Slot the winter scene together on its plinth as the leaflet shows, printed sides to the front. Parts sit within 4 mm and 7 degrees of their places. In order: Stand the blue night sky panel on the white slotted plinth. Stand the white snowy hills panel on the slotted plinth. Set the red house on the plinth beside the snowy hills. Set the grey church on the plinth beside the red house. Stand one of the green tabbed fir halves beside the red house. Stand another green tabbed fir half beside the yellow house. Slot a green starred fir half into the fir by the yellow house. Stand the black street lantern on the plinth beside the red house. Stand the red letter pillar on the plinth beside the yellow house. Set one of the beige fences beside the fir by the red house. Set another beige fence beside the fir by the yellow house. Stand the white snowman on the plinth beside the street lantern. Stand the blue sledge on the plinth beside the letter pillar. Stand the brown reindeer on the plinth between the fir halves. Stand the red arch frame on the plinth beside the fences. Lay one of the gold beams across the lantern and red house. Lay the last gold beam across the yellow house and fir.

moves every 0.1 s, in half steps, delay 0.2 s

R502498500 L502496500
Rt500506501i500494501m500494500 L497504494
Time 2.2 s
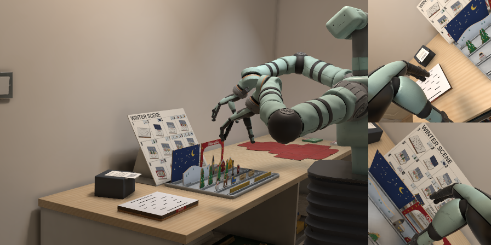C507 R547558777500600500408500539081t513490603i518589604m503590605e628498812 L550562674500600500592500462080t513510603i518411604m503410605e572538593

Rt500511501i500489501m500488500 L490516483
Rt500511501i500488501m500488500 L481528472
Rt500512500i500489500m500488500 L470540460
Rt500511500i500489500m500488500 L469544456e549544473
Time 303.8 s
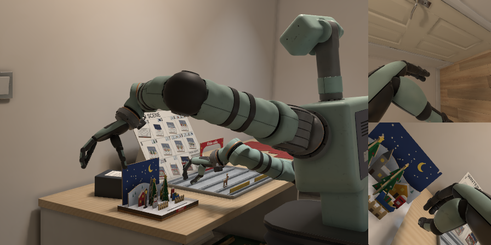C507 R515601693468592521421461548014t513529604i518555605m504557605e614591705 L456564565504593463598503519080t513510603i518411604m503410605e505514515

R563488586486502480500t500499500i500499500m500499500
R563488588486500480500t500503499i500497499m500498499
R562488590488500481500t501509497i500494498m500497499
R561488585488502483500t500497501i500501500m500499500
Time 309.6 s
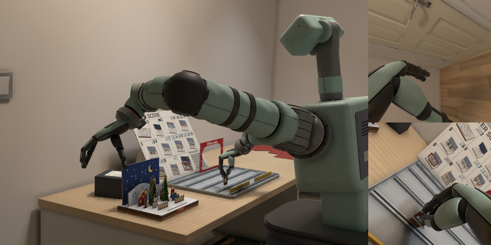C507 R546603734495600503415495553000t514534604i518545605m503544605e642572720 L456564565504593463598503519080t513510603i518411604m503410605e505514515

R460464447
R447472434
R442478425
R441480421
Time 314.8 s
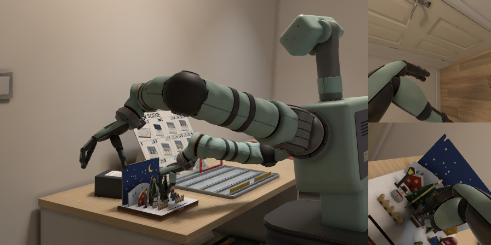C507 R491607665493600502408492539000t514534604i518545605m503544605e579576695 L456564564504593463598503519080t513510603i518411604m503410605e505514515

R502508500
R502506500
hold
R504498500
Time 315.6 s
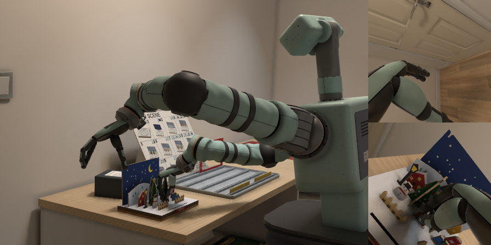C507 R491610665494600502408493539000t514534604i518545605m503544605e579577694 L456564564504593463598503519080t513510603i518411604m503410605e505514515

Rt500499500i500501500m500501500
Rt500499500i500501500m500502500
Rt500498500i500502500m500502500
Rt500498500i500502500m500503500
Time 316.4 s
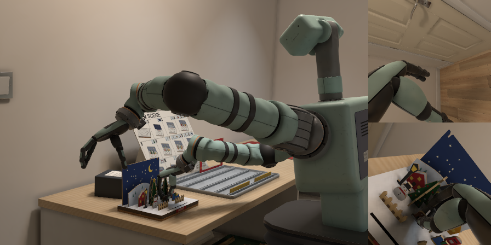C507 R491610665494600502408493539010t514528605i518551605m502551605e579577694 L456564564504593463598503519080t513510603i518411604m503410605e505514515

R502494500
R502480500
R504462500
R504440500
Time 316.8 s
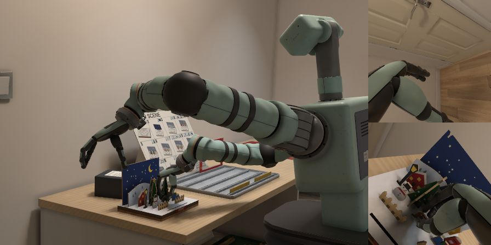C507 R491608665494600502408493539013t513527605i518552605m503552605e579576694 L456564564504593463598503519080t513510603i518411604m503410605e505514515

R502424500e483464508
R502414500
R504412500
R504424500
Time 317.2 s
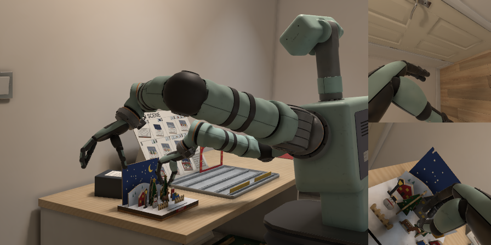C507 R491593665493600502408493539013t513527605i518552605m503552605e576570696 L456564564504593463598503519080t513510603i518411604m503410605e505513515

R502434500
R502450500
R504468500
R504482502
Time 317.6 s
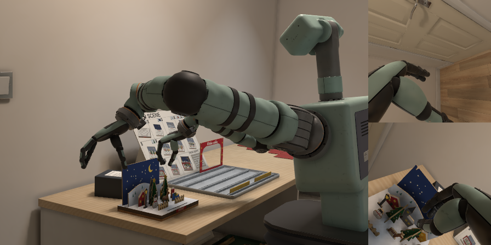C507 R491579665493600502408493539013t513527605i518552605m503552605e573563696 L456564564504593463598503519080t513510603i518411604m503410605e505513515

hold
hold
hold
B504498500
B514491501
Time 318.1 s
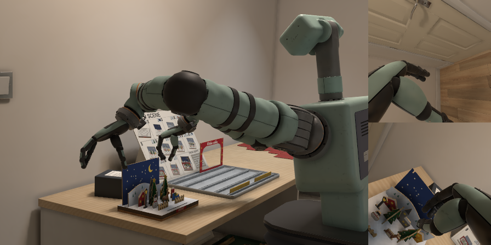C507 R491577665494600502408493539013t513527605i518552605m503552605e572562696 L456564565504593463598503519080t513510603i518411604m503410605e505513515

B526483501
B535477501
B538475501
B534478502
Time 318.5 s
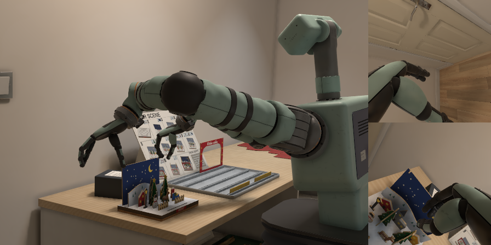C507 R488577672493600503408493539013t513527605i518552605m503552605e567562707 L452563572504593464598503520080t513510603i518411604m503410605e499513527

B523485501
B510494500
hold
hold
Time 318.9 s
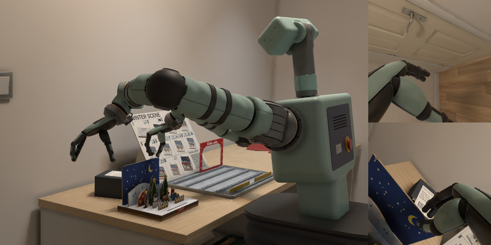C507 R480578689494600501408494539013t513527605i518552605m503552605e561562718 L445564588505593463598503520080t513510603i518411604m503410605e495513536

R500498498
hold
hold
hold
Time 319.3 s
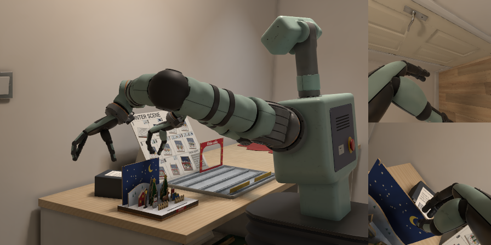C507 R481577685493600503408493539013t513527605i518552605m503552605e561562718 L446564585504593464598503520080t513510603i518411604m503410605e495513537

hold
hold
hold
R512498521
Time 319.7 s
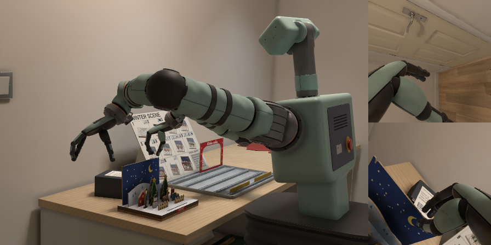C507 R481577686494600502408493539013t513527605i518552605m503552605e561562718 L446564586505593463598503520080t513510603i518411604m503410605e495513537

R523496547
R534496570500502500500
R542496587500504500500
R548498594
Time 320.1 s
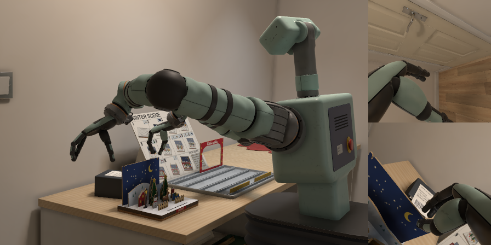C507 R484577693493600502408493539013t513527605i518552605m503552605e567563724 L445564586505593463598503520080t513510603i518411604m503410605e495513537

R549496596500504500500
R549496598
R547498598500504498500
R547498598500506498500
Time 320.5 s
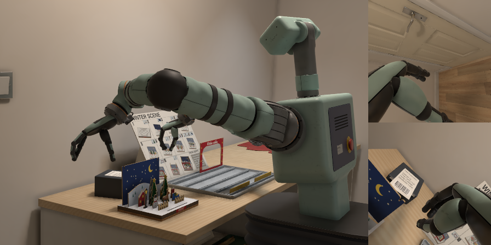C507 R493577714493600502409493541013t513527605i518552605m503552605e581564735 L446564586505593463598503520080t513510603i518411604m503410605e495513537

R547498598
R547498598500504500500
R547498598500506498500
R547496598500506498500
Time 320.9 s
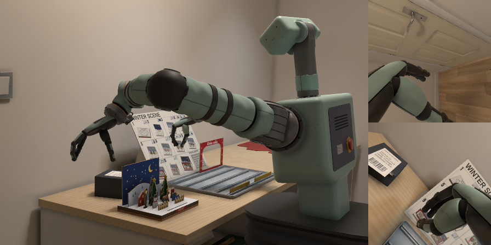C507 R503577736494600502410493544013t513527605i518552605m503552605e596563742 L446564586505593463598503520080t513510603i518411604m503410605e495513537

R547496598500506500500
R547498598e541498509
R547498596502504500500e534498506
R547498596502506498500e527494507
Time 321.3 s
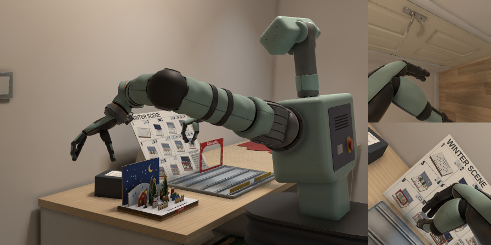C507 R514577758494600502412494548013t513527605i518552605m503552605e607561746 L446564586505593463598503520080t513510603i518411604m503410605e495513537

R547498596500506498500
R545498596500506500500
R545496596
R547496596502504500500
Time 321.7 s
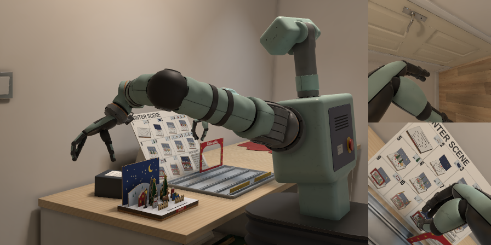C507 R524577779495600502414495551013t513527605i518552605m503552605e613559747 L446564586504593463598503520080t513510603i518411604m503410605e495514537

R548496594
R543500585502504500500
R534506572
R523512547
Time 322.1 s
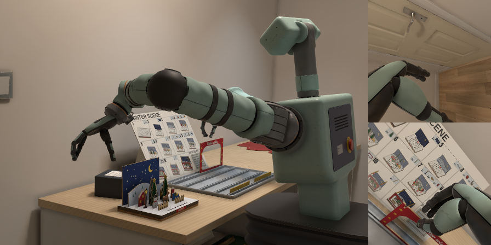C507 R534577801495600502415495553013t513527605i518552605m503552605e613556748 L446563586504593463598503520080t513510603i518411604m503410605e495514537

R513516524
R505508509
R502500500
hold
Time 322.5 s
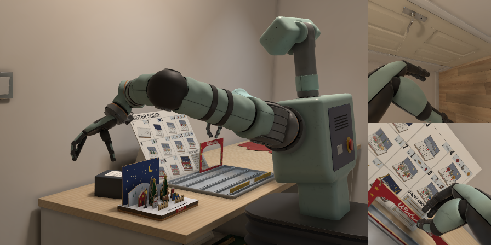C507 R538581810495600502416494553013t513527605i518552605m503552605e611555748 L446564586504593463598503520080t513510603i518411604m503410605e495514537

hold
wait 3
R500496496
hold
hold
